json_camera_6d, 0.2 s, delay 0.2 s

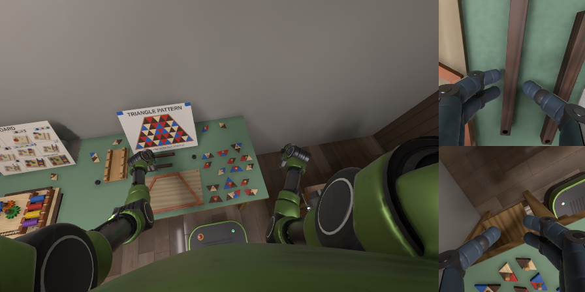R 363 90 990, 0 48 88, -21 86 -47, 27, tips 0 -23 145, 12 21 146, -12 21 146. L -404 120 1066, 0 49 87, -15 -86 48, 26, tips 0 22 145, 12 -21 146, -12 -21 146. Base. Camera 1025, 0 -48 -88
{"right": {"position": [0.363, 0.090, 0.990], "rotation": [0.977, 0.188, -0.098, -0.212, 0.856, -0.471], "gripper": 0.027, "thumb": [0.000, -0.023, 0.145], "index": [0.012, 0.021, 0.146], "middle": [-0.012, 0.021, 0.146]}, "left": {"position": [-0.404, 0.120, 1.066], "rotation": [-0.989, 0.131, -0.074, -0.151, -0.864, 0.480], "gripper": 0.026, "thumb": [0.000, 0.022, 0.145], "index": [0.012, -0.021, 0.146], "middle": [-0.012, -0.021, 0.146]}, "base": [0.000, 0.000, 0.000]}

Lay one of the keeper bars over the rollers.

{"right": {"position": [0.363, 0.090, 0.990], "rotation": [0.977, 0.188, -0.098, -0.212, 0.856, -0.471], "gripper": 0.027, "thumb": [0.000, -0.023, 0.145], "index": [0.012, 0.022, 0.146], "middle": [-0.012, 0.021, 0.146]}, "left": {"position": [-0.403, 0.127, 1.080], "rotation": [-0.989, 0.131, -0.075, -0.151, -0.866, 0.477], "gripper": 0.013, "thumb": [0.000, 0.015, 0.145], "index": [0.012, -0.014, 0.146], "middle": [-0.012, -0.014, 0.147]}, "base": [0.000, 0.000, 0.000]}
